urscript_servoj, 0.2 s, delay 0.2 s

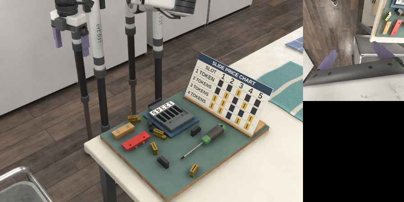R joints 3 109 69 116 -111 -99 121, 414 -370 254, 9 -5 -100, 90 42 6, 110. Torso joints 654. Camera 1483 -721 915, -66 41 -63, 52 85 0
servoj([0.0571, 1.9060, 1.2073, 2.0289, -1.9361, -1.7340, 2.1085])
rq_move(0)
set_torso([0.654])

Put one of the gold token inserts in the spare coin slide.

servoj([-0.1610, 1.9008, 1.2479, 2.1693, -1.7864, -1.5785, 1.6298])
rq_move(131)
